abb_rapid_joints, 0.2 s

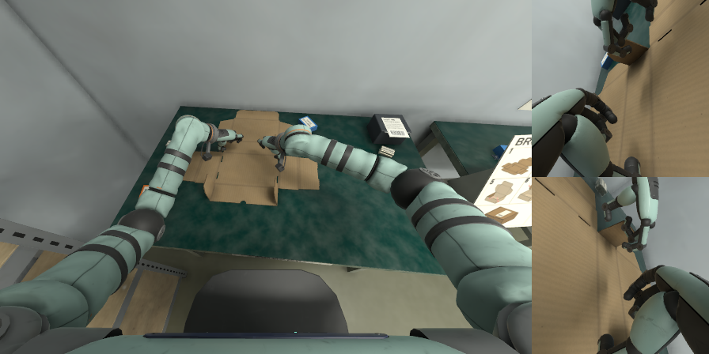R joints 62 31 -60 84 53 -54 31, 592 -13 830, 25 -3 -97, 64 75 15, 32, tips 14 8 91, 13 69 91, 5 37 63. L joints 44 17 -8 75 66 -78 -25, 628 135 827, 25 0 -97, -52 84 -14, 30, tips 12 -10 91, 13 -68 92, 5 -37 62. Torso joints 233. Base. Head 0 49. Camera 141 0 1345, 55 0 -84, 0 -100 0
T_ROB_R: MoveAbsJ [62.5,31.4,-60.4,83.8,52.6,-53.8,30.7], vmax, fine, tool0;
T_ROB_R: g_MoveTo 31.9;
T_ROB_R: Set_thumb [13.9,8.1,91.1];
T_ROB_R: Set_index [12.9,68.6,91.3];
T_ROB_R: Set_middle [4.9,36.6,62.5];
T_ROB_L: MoveAbsJ [44.0,17.0,-8.0,74.7,66.5,-77.7,-25.2], vmax, fine, tool0;
T_ROB_L: g_MoveTo 30.5;
T_ROB_L: Set_thumb [12.1,-9.5,90.7];
T_ROB_L: Set_index [12.8,-68.5,91.7];
T_ROB_L: Set_middle [4.9,-36.8,62.2];
Set_torso [233.3];
Set_base [0.0,0.0,0.0];
Set_head [0.1,48.6];

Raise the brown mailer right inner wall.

T_ROB_R: MoveAbsJ [59.1,37.7,-60.5,94.4,51.5,-56.6,35.4], vmax, fine, tool0;
T_ROB_R: g_MoveTo 30.2;
T_ROB_R: Set_thumb [13.0,9.9,91.1];
T_ROB_R: Set_index [12.5,68.3,90.9];
T_ROB_R: Set_middle [4.9,36.6,62.7];
T_ROB_L: MoveAbsJ [37.8,18.7,-8.0,85.8,67.8,-82.2,-20.0], vmax, fine, tool0;
T_ROB_L: Set_thumb [13.1,-9.6,90.7];
T_ROB_L: Set_index [12.4,-69.2,91.6];
T_ROB_L: Set_middle [4.9,-37.3,62.4];
